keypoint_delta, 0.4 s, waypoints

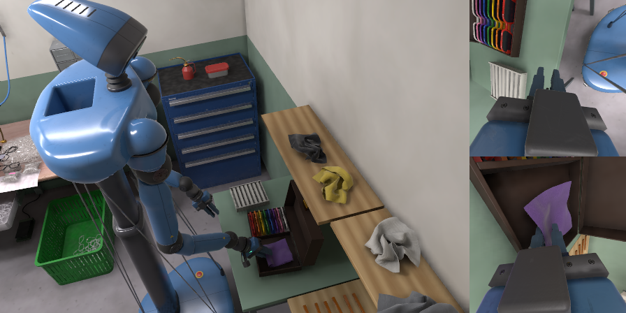R 19 1430 935, 73 67 9, 67 -74 8, 18. L -233 1385 1159, 56 81 -19, -83 52 -20, 18. Base. Camera 1463, -6 66 75, 100 9 0

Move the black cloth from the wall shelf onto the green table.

R451456494 L500500500 B500500500
